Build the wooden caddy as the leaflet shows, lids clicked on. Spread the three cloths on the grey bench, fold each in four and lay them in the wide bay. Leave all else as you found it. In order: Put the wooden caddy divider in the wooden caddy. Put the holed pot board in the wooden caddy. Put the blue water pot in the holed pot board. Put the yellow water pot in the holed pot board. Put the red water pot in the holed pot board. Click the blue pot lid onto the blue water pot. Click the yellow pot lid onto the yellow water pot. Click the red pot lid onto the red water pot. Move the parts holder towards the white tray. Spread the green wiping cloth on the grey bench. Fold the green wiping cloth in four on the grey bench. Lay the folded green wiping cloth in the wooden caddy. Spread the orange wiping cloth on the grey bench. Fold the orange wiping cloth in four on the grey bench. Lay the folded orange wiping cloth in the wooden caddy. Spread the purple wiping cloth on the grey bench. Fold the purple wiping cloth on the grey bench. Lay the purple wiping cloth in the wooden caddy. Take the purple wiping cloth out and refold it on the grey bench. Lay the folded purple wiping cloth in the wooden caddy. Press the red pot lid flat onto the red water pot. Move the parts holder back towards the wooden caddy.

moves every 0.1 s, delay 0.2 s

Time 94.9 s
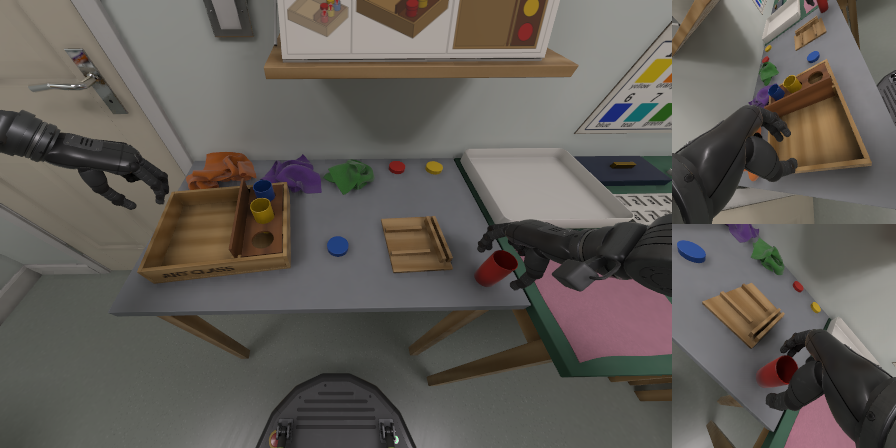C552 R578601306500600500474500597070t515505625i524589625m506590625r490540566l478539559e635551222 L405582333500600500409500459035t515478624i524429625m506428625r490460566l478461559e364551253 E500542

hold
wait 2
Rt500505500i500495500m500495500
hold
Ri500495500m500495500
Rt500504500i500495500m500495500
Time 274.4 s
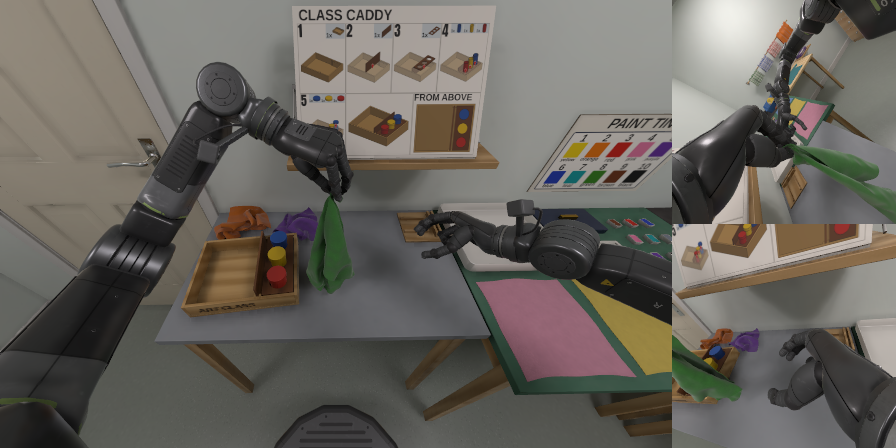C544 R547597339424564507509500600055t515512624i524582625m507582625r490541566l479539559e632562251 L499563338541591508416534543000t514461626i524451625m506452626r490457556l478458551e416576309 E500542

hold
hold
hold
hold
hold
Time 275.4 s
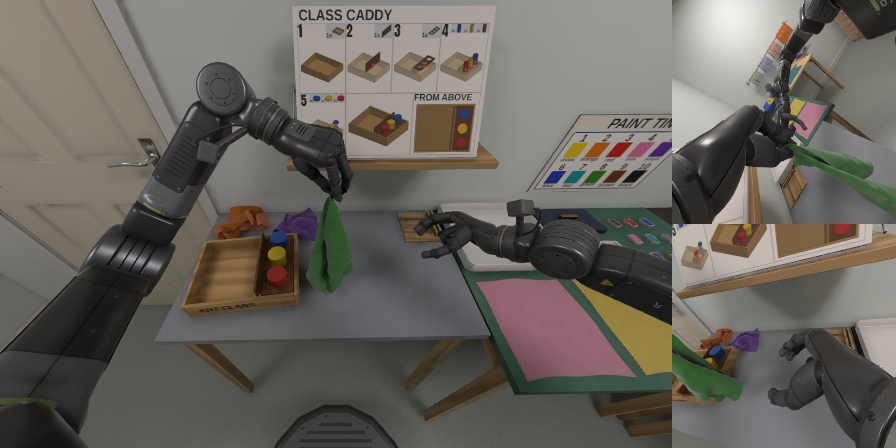C544 R547597339424564507509500600055t515512624i524582625m507582625r490541566l479539559e632562251 L499563338541591508416534543000t514461626i524451625m506452626r490457556l478458551e416576309 E500542

L500499496507512497500e504500501
L500499496507512497500i499504498e504498502
L500499496506512497500
L500500496506512497500
L500499496507512497500t502484495
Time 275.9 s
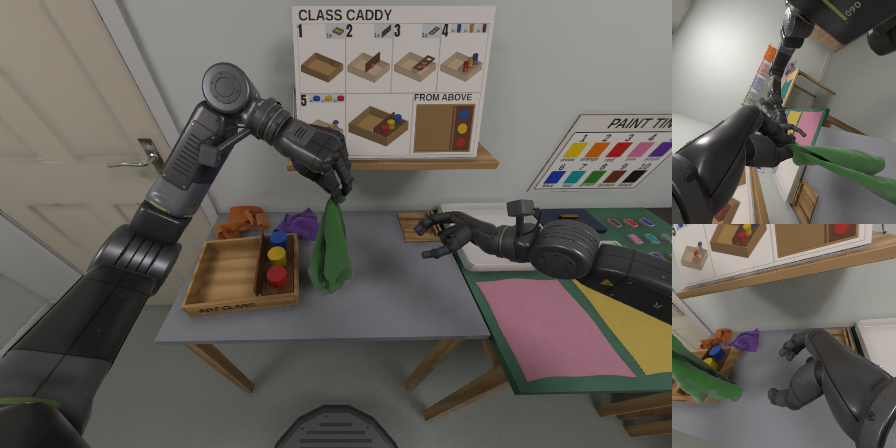C544 R547598339424564507509500600055t515512624i524582625m507582625r490541566l479539559e632562251 L499563337547588510427532560000t514461626i524451625m506452626r490457556l478458551e418576310 E500542

L500499496507511497500
L500499496507511497500
L500499496507512497500
L499499497506512497500
L499499497506511497500
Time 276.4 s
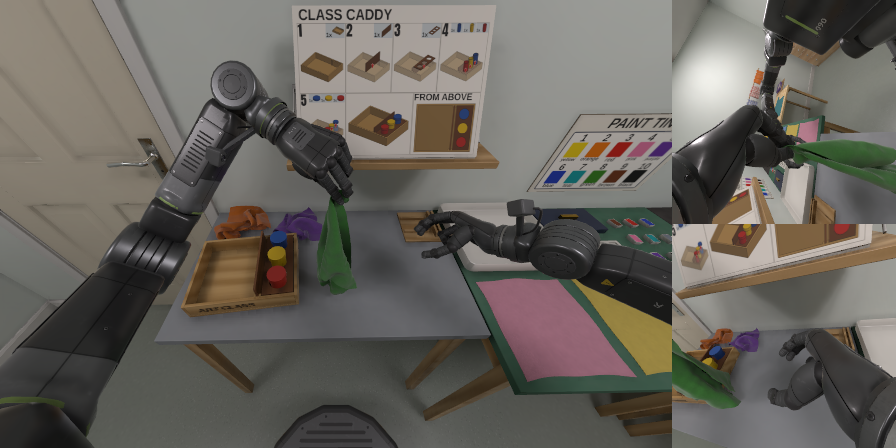C544 R547597338424564507509500600055t515512624i524582625m507582625r490541566l479539559e632562251 L500563335555583509445527579000t514461626i524452625m506452626r490457556l478458551e422576311 E500542

L500500497505509498500
L500499497504507499500
hold
hold
hold
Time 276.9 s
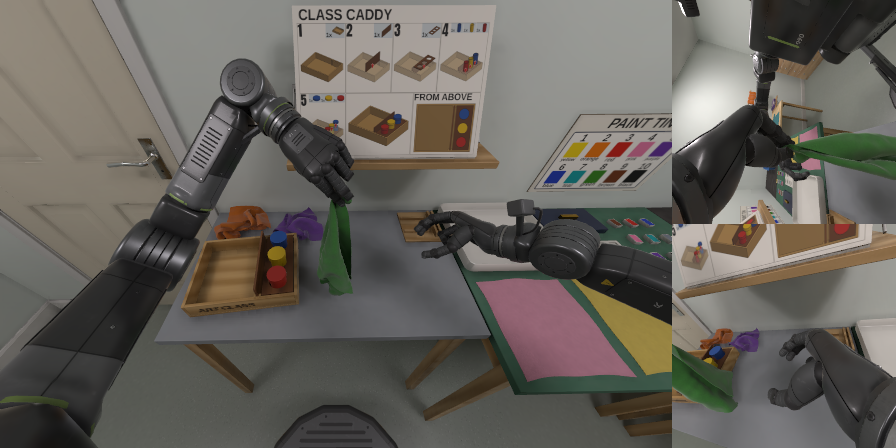C544 R547597338424564507509500600055t515512624i524582625m507582625r490541566l479539559e632562251 L501563334559580507461521589000t514461626i524452625m507452626r490457556l478458551e425575312 E500542

hold
hold
hold
hold
hold
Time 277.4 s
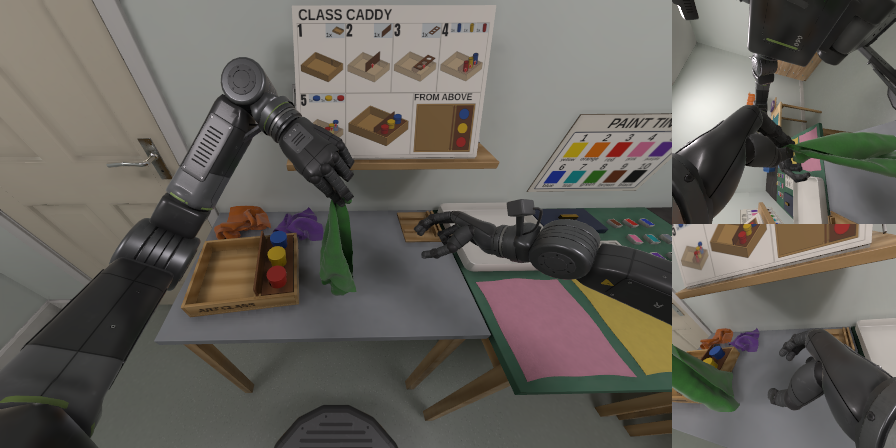C544 R547597338424564507509500600055t515512624i524582625m507582625r490541566l479539559e632562251 L501562334559580507462521590000t514461626i524452625m507452626r490457556l478458551e425575312 E500542

hold
hold
hold
hold
hold
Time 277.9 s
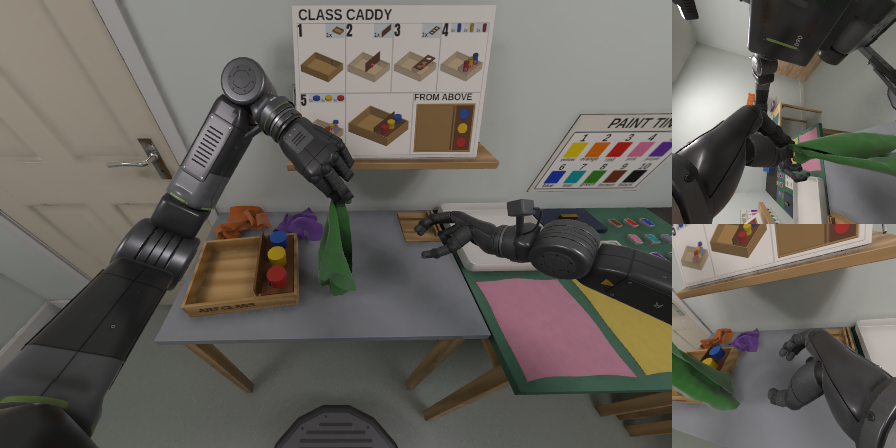C544 R547597338424564507509500600055t515512624i524582625m507582625r490541566l479539559e632562251 L501562334559580507462521590000t514461626i524452625m507452626r490457556l478458551e425575312 E500542

hold
hold
hold
hold
hold
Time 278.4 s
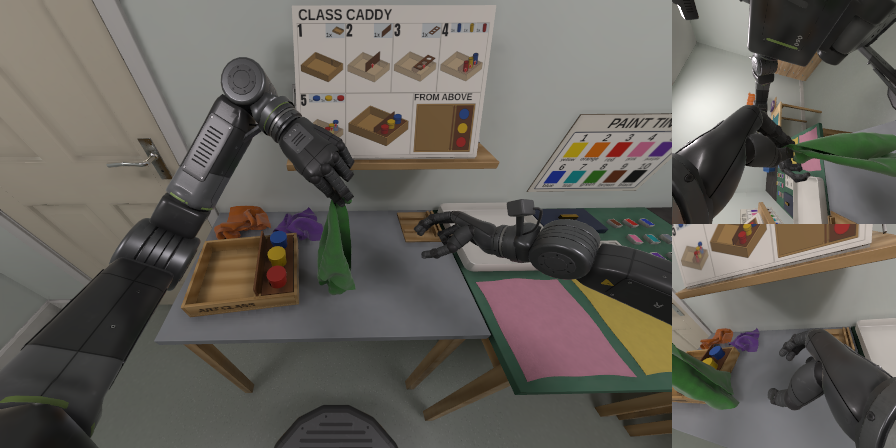C544 R547597338424564507509500600055t515512624i524582625m507582625r490541566l479539559e632562251 L501562334559580507462521590000t514461626i524452625m507452626r490457556l478458551e425575312 E500542

hold
hold
hold
hold
hold
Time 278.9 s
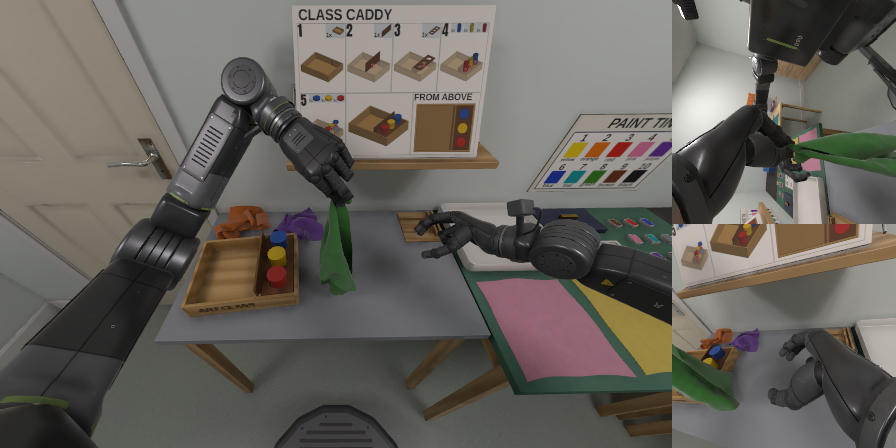C544 R547597338424564507509500600055t515512624i524582625m507582625r490541566l479539559e632562251 L501562334559580507462521590000t514461626i524452625m507452626r490457556l478458551e425575312 E500542

hold
hold
hold
R495498497t500505500i500496500m500496500
R491497496501501500500t500511500i500490500m500490500
R486497494t500511500i500489500m500488500
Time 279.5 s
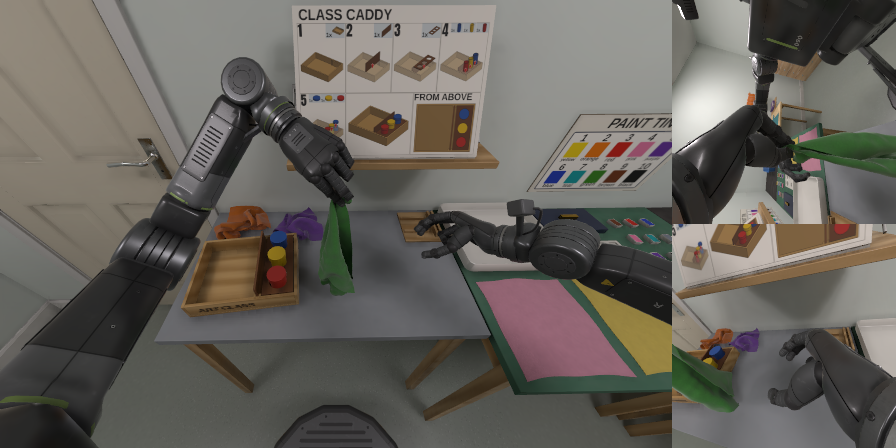C544 R547597338424564507509500600055t515512624i524581625m507582625r490541566l479539559e632562251 L501562334559580507462521590000t514461626i524452625m507452626r490457556l478458551e425575312 E500542

R484497494500501500500t500503500i500499500m499499500
R482496493500501500500t500507499i500498499m499498499r500500498l500500498
R482496494500502500500t500502500i500497500m500497500r500499500l500500501
R482496494t500501500i500498500m500498500l500500501
R482497495500501500500t500504499i500497500m500497500r500500499l501500499e496504511
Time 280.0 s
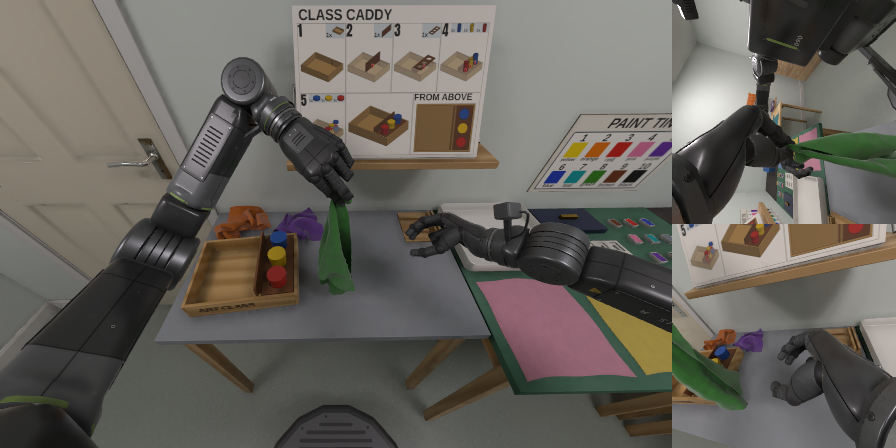C544 R540596336424564509511499599033t515524624i524572625m506572624r490541565l478539558e632564253 L501563334559580507462521590000t514461626i524452625m507452626r490457556l478458551e425575312 E500542

R482497495500501500500t500499500i500501500m500501500r500500501l501500500
R482497496500501500500t500503500i500499500m500499500r500501500
R482497496500501500500t500498501r500500501 L499500499500500499500
R483497497t500502500
R483497497500501500500t500498500
